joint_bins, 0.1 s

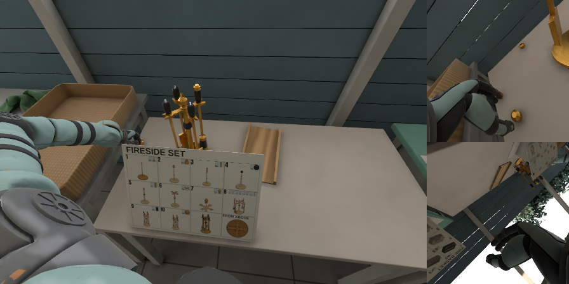R joints -19 65 9 113 -20 13 -14, 460 -437 318, 97 -26 -2, 26 96 -5, 16, tips 13 25 105, 20 54 105, 6 53 105. L joints 24 84 -65 72 56 -18 71, 391 644 70, 0 -1 -100, -84 -55 1, 46, tips 12 -10 104, 20 -69 105, 6 -69 105. Torso joints 290. Base. Head 32 44. Camera 100 44 701, 56 38 -73, 53 -85 -4

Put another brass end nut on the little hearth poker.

128 128 128 128 128 128 128 50 128 128 128 128 128 128 128 128 128 128 128 128 128 128 128 128 146 128 128 128 128 128 128 128 128 128 128 128 128 128 128 128
